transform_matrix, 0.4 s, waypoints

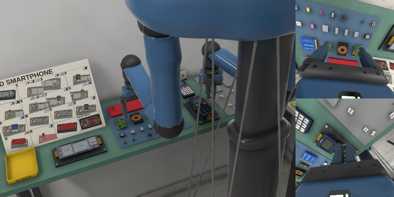R 350 -91 66, 0 0 -100, -60 -80 0, 13. L 373 239 82, 0 0 -100, 0 100 0, 94. Base. Camera -842 538 1006, 79 -23 -57, -34 -94 -9
right matrix: 0.797 -0.604 -0.001 0.350 -0.604 -0.797 -0.005 -0.091 0.002 0.004 -1.000 0.066; gripper: 0.013
left matrix: -1.000 0.000 -0.001 0.373 0.000 1.000 0.001 0.239 0.001 0.001 -1.000 0.082; gripper: 0.094
base: 0.000 0.000 0.000

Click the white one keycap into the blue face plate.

right matrix: 0.999 -0.040 -0.005 0.342 -0.040 -0.999 0.001 -0.030 -0.005 -0.001 -1.000 0.060; gripper: 0.008
left matrix: -1.000 0.000 0.000 0.373 0.000 1.000 0.000 0.239 0.000 0.000 -1.000 0.082
base: 0.001 0.000 0.000
